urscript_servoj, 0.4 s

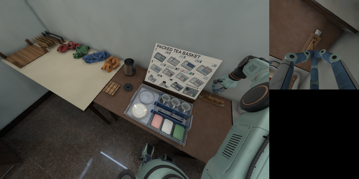R joints 11 51 51 1 70 -12, 634 -124 122, -2 -1 -100, 100 3 -2, 0, tips 0 -9 146, 6 4 145, -5 4 145. Torso joints 263. Base. Head 28 58. Camera 34 243 698, 47 25 -85, 48 -88 0
servoj([0.1835, 0.8987, 0.8942, 0.0095, 1.2212, -0.2113])
rq_move(255)
set_thumb([0.000, -0.009, 0.146])
set_index([0.006, 0.004, 0.145])
set_middle([-0.005, 0.004, 0.145])
set_torso([0.263])
set_base([0.000, 0.000, 0.0000])
set_head([0.4952, 1.0071])

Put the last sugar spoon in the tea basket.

servoj([0.1783, 0.7945, 0.9093, 0.0082, 1.3095, -0.2049])
set_thumb([0.000, 0.002, 0.140])
set_index([-0.006, -0.005, 0.137])
set_middle([0.005, -0.004, 0.139])
